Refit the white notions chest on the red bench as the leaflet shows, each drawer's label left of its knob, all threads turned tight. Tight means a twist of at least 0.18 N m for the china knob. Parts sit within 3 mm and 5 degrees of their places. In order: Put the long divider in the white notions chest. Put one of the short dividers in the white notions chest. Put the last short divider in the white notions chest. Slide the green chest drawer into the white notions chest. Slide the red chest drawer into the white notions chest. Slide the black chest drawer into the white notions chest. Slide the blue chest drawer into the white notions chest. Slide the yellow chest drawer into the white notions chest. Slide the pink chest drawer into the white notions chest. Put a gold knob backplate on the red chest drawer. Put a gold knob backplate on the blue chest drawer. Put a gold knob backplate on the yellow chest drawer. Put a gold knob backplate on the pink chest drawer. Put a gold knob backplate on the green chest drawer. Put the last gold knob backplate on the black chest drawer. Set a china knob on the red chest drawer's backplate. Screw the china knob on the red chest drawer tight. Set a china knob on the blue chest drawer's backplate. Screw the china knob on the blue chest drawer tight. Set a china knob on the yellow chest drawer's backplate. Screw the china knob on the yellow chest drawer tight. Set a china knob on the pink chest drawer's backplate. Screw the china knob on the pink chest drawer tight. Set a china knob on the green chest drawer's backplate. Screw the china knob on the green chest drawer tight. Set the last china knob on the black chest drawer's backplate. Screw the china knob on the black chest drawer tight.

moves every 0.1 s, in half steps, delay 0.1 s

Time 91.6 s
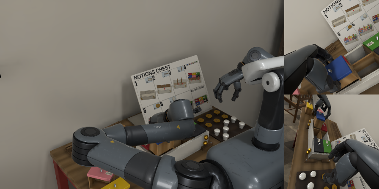C530 R591683554500600500400500495043t517517624i526577625m506577624r487540567e672660495 L517696505499599510561509421052t517488623i527420625m506420625r487458558e459645424

L500504498
L500504494
L498502494
L498502496498500498500
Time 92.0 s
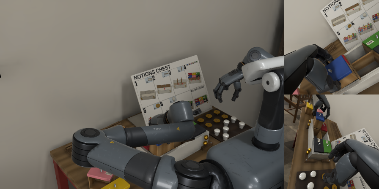C530 R591683554500600500400500495043t517517624i526577625m506577624r487540567e672660495 L517697504499599510561509421052t517488623i527420625m506420625r487458558e459645424

L498504500494500498500
L500506506490500498500
L500506510488500498500
L500506510488500500500
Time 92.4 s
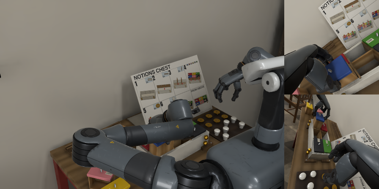C530 R591683554500600500400500495043t517517624i526577625m506577624r487540567e672660495 L516698505501600505561504421052t516488623i527420625m506420625r487458558e459645424

L500504506
L500500502498500500500
hold
hold
L500522500
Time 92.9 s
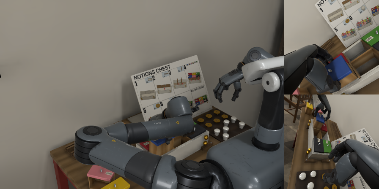C530 R591683554500600500400500495043t517517624i526577625m506577624r487540567e672660495 L516699506501600501561500421052t516488623i527420625m506420625r487458558e460645427

L500546500e498518504
L500550500e502516504
L500540500
L500524500
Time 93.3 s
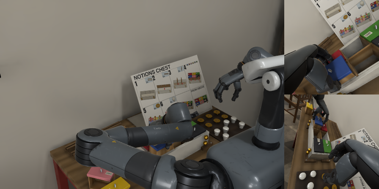C530 R591683554500600500400500495043t517517624i526577625m506577624r487540567e672659495 L516706506501600501561500421052t516488623i527420625m506420625r487458558e460648427

hold
hold
Lt501495500i500503500m500503500
L500498500t500498500i500501500m500501500
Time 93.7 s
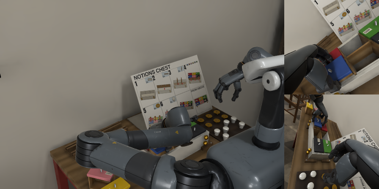C530 R591683554500600500400500495043t517517624i526577625m506577624r487540567e672659495 L516709506501600501561500421052t516488623i527420625m506420624r487458558e460650427

L500496500t500501500i500499500m500499500
L500492500t500501500
L498474498500502500500t500502500i500498500m500498500
L492458494500506500500t500502500i500497500m500497500
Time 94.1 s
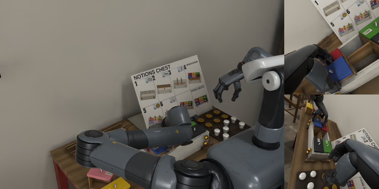C530 R591683554500600500400500495043t517517624i526577625m506577624r487540567e672659495 L516708506501600501561500421055t516490623i527419625m506419625r487458558e460649427

L469460473500526500500t500506500i501493500m500493500r500501503
L443470452500550500500t500511500i501488500m500488500r500501505
R496498498 L426484438500562500500t500514500i501485500m500485500r500501506
L420494431498566500500t500513500i501487500m500485500r500501505
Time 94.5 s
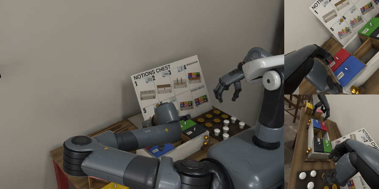C530 R591683554500600500400500495043t517517624i526577625m506577624r487540567e672659495 L508700499501600501538500408073t516498624i528409625m506409625r487459562e454644413

L424500428498568500500t500509499
L430500428500568500500i500496499r500500502
L438498432500562500500
L446498434500556500500
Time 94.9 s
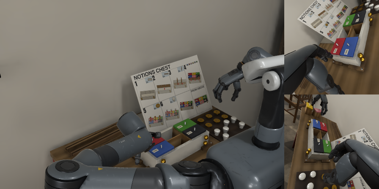C530 R591683554500600500400500495043t517517624i526577625m506577624r487540567e672659495 L491700484500600500488500401096t516509623i529398625m506397625r487460566e452636380

L450500432498554500500
L454500431498552500500
L456502427498554500500
L456504423498556500500
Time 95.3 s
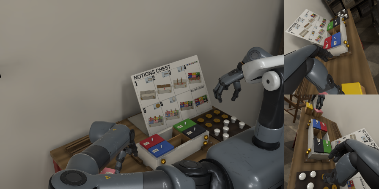C530 R591683554500600500400500495043t517517624i526577625m506577624r487540567e672659495 L480700469500600500450500413096t516510623i529397624m506397625r487460566e459628364

L458512427498554500500
L474528451498538498500
R500500500 L489536476496520498500
L496526492
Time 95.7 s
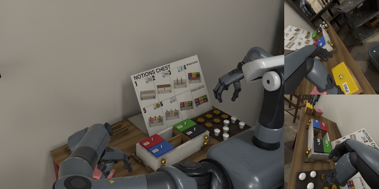C530 R591683554500600500400500495043t517517624i526577625m506577624r487540567e672659495 L473704456500600501425501434096t516510623i529397624m506397625r487460566e462627359

hold
hold
hold
L500520500t501501500i500499500m500499500
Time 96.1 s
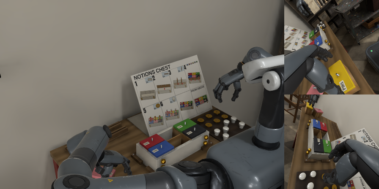C530 R591683554500600500400500495043t517517624i526577625m506577624r487540567e672659495 L472706455500600500424500435096t516510623i529397624m506397625r487460566e461628360

L500542500t501502500i500498500m500497500
R500500500 L498546498
L498538498
L500522498t500501500
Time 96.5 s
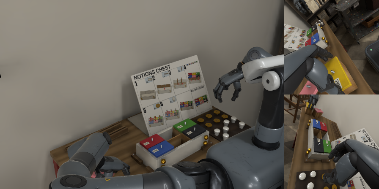C530 R591683554500600500400500495043t517517624i526577625m506577624r487540567e672659495 L472714455501600499424500435096t517511622i529396624m506394625r487460566e459629362

L502508500
hold
hold
hold
Lt500494502i500503501m500504500
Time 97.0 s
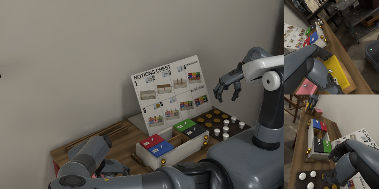C530 R591683554500600500400500495043t517517624i526577625m506577624r487540567e672659495 L472716455500600500424500435096t517513622i529397624m506394625r487460566e459630362

Lt500493502
Lt500498501i500499500m500504500
Lm500504500
Lm500505500
hold
Lm500499500
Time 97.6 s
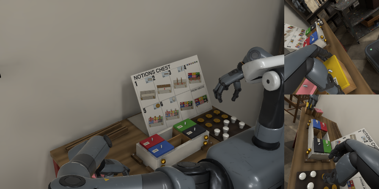C530 R591683554500600500400500495043t517517624i526577625m506577624r487540567e672659495 L472716455500600500424500435096t517511622i529397624m506400625r487460566e459630362

Lt500494502i500502501m500501500r500500499
Lt500492502m500502500r500500497
Lt500491502i500504501m500505500
Li500504501m500506500r500500497
Li500504501r500500497
hold
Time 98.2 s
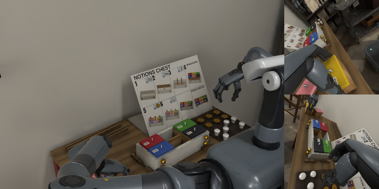C530 R591683554500600500400500495043t517517624i526577625m506577624r487540567e672659495 L472716455500600500424500435093t517508623i529398625m506400624r487460563e459630362

L500490500r500500497
L500466500
L500442500
L500422500r500499498
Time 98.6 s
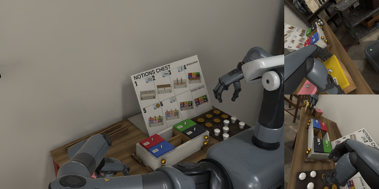C530 R591683554500600500400500495043t517517624i526577625m506577624r487540567e672659495 L472713455500600500424500435092t517509623i529399625m506400624r487459560e459629361

L502412500
L502410500
L508420512
L527442543
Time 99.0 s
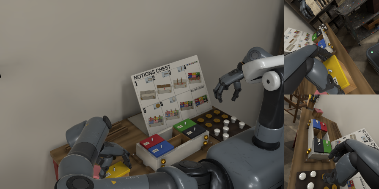C530 R591683554500600500400500495043t517517624i526577625m506577624r487540567e672659495 L473695455500600500424500435092t517509623i529399625m506400624r487459558e463625357

L544466569498502498500
L553486584498502496500e466506577
L559496588e469506587
L561498590500500496500e473508593
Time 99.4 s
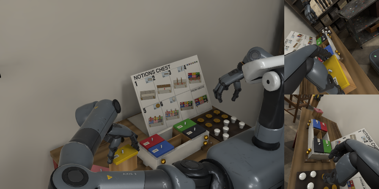C530 R591683554500600500400500495043t517517624i526577625m506577624r487540567e672660495 L481686468502600498423500436092t517509623i529399625m506401624r487459558e458626368

L561500588500502496500
L557502586500502496500
L559502588
L559500590500500498500
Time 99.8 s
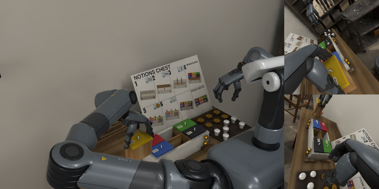C530 R591683554500600500400500495043t517517624i526577625m506577624r487540567e672660495 L495686487504600497422501437092t517509623i529399625m506401624r487459558e453629389

L559500590500502496500e511506598
L559500590e519504597
L559500588502500498500e527508597
L559502588500500496500e533510591
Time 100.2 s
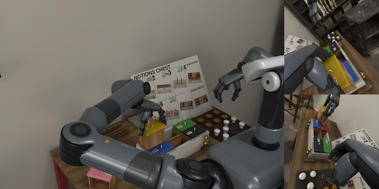C530 R591683554500600500400500495043t517517624i526577625m506577624r487540567e672660495 L508686507506600496422502438092t517509623i529399625m506401624r487459558e456630412

L557502588e541512591
L555504588502502496500e547514586
L548512576
L531528547t499493502i500502501r500499500
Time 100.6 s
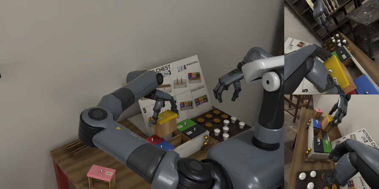C530 R591683554500600500400500495043t517517624i526577625m506577624r487540567e672660495 L522687526508600495421504439092t517509623i529399625m506401624r487459558e465633432

L513534520
L500522506
hold
hold
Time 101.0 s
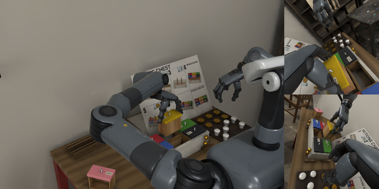C530 R591683554500600500400500495043t517517624i526577625m506577624r487540567e672660495 L526692533509600496421504439094t516509623i529398625m506400624r487458558e470636439

hold
L500502500496498498500
L498508498492498496500
L498514498494498496500
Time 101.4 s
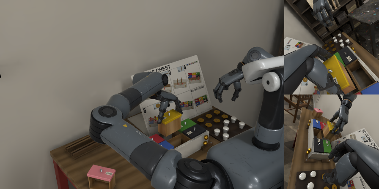C530 R591683554500600500400500495043t517517624i526577625m506577624r487540567e672660495 L526692532510599495422504438094t516509623i529398625m506400624r487458558e470637439

L498516500
L500514500
L500510500
L498506500t501493502
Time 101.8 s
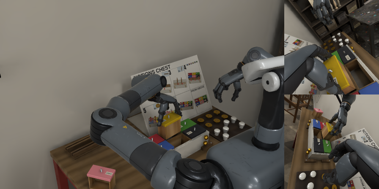C530 R591683554500600500400500495043t517517624i526577625m506577624r487540567e672660495 L526696532511599492422504437094t516509623i529398625m506400624r487458558e470639439

L496504500
L494502500
L496502500500500502500
L502502498502500506500
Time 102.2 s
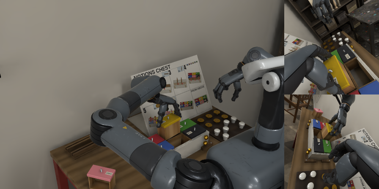C530 R591683554500600500400500495043t517517624i526577625m506577624r487540567e672660495 L525697532511599492422504437094t517510623i529398625m506401624r487458558e470640439

L508504496504500508500
L510506494504500510500
L510506496504500510500
L506502498
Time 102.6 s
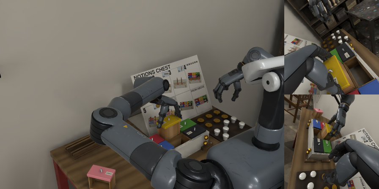C530 R591683554500600500400500495043t517517624i526577625m506577624r487540567e672660495 L526698532506600494422501437094t517509623i529398625m506401624r487458558e470638439

hold
hold
L500524500e502502502
L500546500500500502500
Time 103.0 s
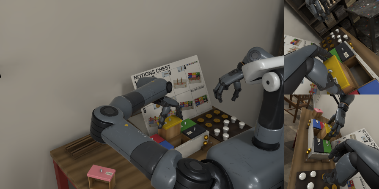C530 R591683554500600500400500495043t517517624i526577625m506577624r487540567e672660495 L527698532503600495422500437094t517509623i529398625m506401624r487458558e470637439

L500550500
L500542500
L498526498
hold
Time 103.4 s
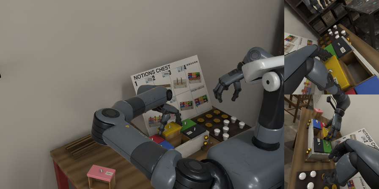C530 R591683554500600500400500495043t517517624i526577625m506577624r487540567e672660495 L527708532502600495422499437094t517509623i529398625m506401624r487458558e471640441

hold
L500500500500500500500
Lt501495502i500502501m500504501
Lt500498500i500501500m500501500
L500498500t499500500i500499500m500499500
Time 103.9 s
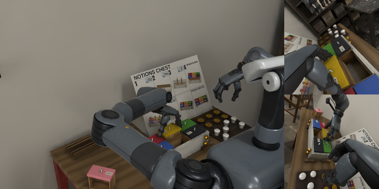C530 R591683554500600500400500495043t517517624i526577625m506577624r487540567e672660495 L527709532503600496422500437094t517510623i529398625m506401624r487458558e471641441

L500498500t500501500m500498500
L500492500t500501500
L500474498m500496500r500501504
L494458494r500502506
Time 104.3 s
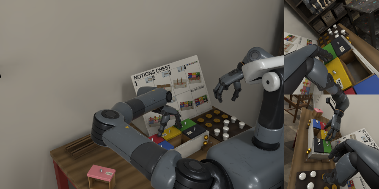C530 R591683554500600500400500495043t517517624i526577625m506577624r487540567e672660495 L527709532503600496422499437094t517510623i529399625m506399625r487458558e471641441

L471460473500494500500r500502507e477466465
L445468452500486500500
L430482440500482500500r500500503
R496498498 L422494434500482500500
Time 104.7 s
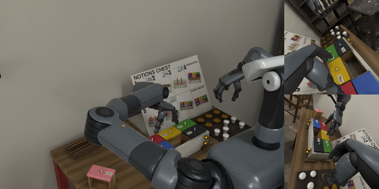C530 R591683554500600500400500495043t517517624i526577625m506577624r487540567e672660495 L521701526502600496425499434096t517510623i529399625m506396624r487460565e465634433

L422500432500482502500
R502500500 L424502434500482502500e469482411
L424500434500482502500e477480411
L424498434500480502500e483486411
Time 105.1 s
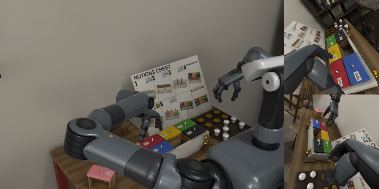C530 R591683554500600500400500495043t517517624i526577625m506577624r487540567e672660495 L503700512502600497435499424096t517510623i529399625m506396624r487460566e456631414

L424500434500480500500e489488412
L422502434500482500500
L422500434500482502500
L424500434500482502500
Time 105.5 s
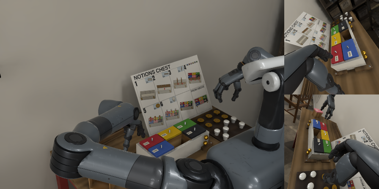C530 R591683554500600500400500495043t517517624i526577625m506577624r487540567e672660495 L486700498502600499448500415096t517510623i529399625m506396624r487460566e453628394

R500500500 L424498434500482502500
L424500434500482502500
L426504438500482502500
L432512444500484500500
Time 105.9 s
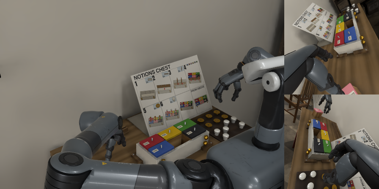C530 R591683554500600500400500495043t517517624i526577625m506577624r487540567e672660495 L469700483500600500460500408096t517510623i529399625m506396624r487460566e455628376

L455526463500490500500
L481536481
L494526494498498502500
L498510500
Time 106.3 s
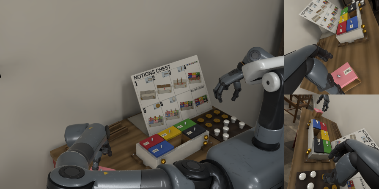C530 R591683554500600500400500495043t517517624i526577625m506577624r487540567e672660495 L458705474500600500468500405096t517510623i529399625m506396624r487460566e457629368

hold
hold
L500520500t500496501i500501500m500503500
L500542500t500490501i499507500m500509500
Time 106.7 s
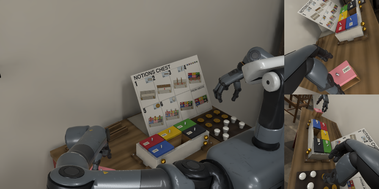C530 R591683554500600500400500495043t517517624i526577625m506577624r487540567e672660495 L458706474500600499468499405096t517510623i529399625m506396624r487460566e457629368

L500548500t500487500i499510499m500512500
L500540502t500489500m500512500e494504516
L500522500t500498499i500501499m500505500
L502506500t500498500i500503500m500504500
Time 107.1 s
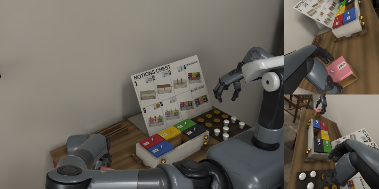C530 R591683554500600500400500495043t517517624i526577625m506577624r487540567e672660495 L458716475500600499468499405071t517497624i528409625m506408624r487460566e455631371

Lt500495500
Lt500498500i500502500
Lt500497500i500501500m500501500
Li500502500m500502500
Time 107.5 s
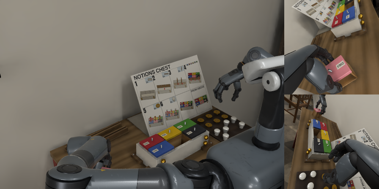C530 R591683554500600500400500495043t517517624i526577625m506577624r487540567e672660495 L458716475500600499468499405065t517493624i527412625m506412624r487460566e455631372

Lt500496500i500505500m500505500
Lt500496500m500505500
Lt500496500i500505500m500505500
Lt500496500i500505500m500505500
Lt500496500i500505500m500505500
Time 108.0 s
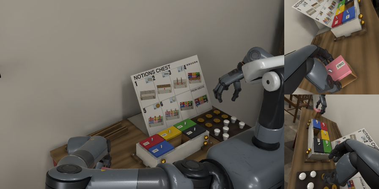C530 R591683554500600500400500495043t517517624i526577625m506577624r487540567e672660495 L458716475500600499468499405056t517489624i527417625m506417625r487460566e455631371

Lt500501500i500501500m500499500
Lt500497500i500501500m500501500
Lt500493500i500502500m500502500r500500497
hold
Lt500493499i500503499m500504499r500500497
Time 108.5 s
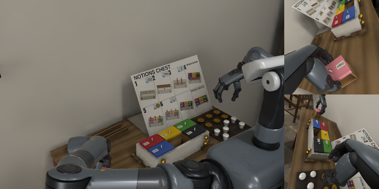C530 R591683554500600500400500495043t517517624i526577625m506577624r487540567e672660495 L458716475500600499468499405053t517488624i527419625m506419625r487460565e455631371

Li500504500r500500497
Lr500500497
Lt501493500r500500497
L500494500
L500474500r500499498
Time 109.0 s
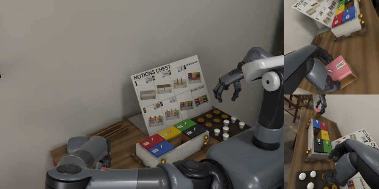C530 R591683554500600500400500495043t517517624i526577625m506577624r487540567e672660495 L458716475500600499468499405052t517488623i527419625m506419624r487460561e455631371

L500450500
L500428500
L500416500
L500412500500500498500
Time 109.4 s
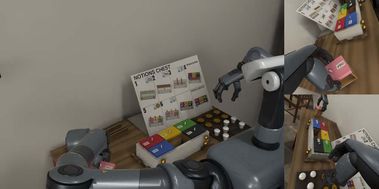C530 R591683554500600500400500495043t517517624i526577625m506577624r487540567e672660495 L458707475500600500468499405052t517488624i527419625m506419624r487459559e457629368

L506414504500504498500
L527432517500522500500
L553454532500542502500
L569476542502556504500e484492562
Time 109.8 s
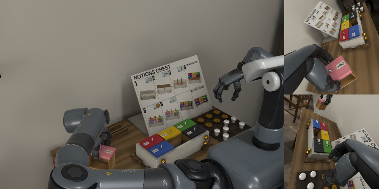C530 R591683554500600500400500495043t517517624i526577625m506577624r487540567e672660495 L461689476500600500462500408052t517488624i527419625m506419624r487459559e458626367

L575492546502560504500
L579500546500562502500
L579502544500564502500
L577500546502564502500
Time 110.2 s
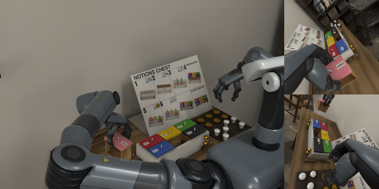C530 R591683554500600500400500495043t517517624i526577625m506577624r487540567e672660495 L477686485498600501425499433052t517488624i527419625m506419624r487459559e455625383

L577500546502562502500e501506598
L579500546502562504500e509506600
L579498546502562504500e517512605
L579500544502562502500e527512605
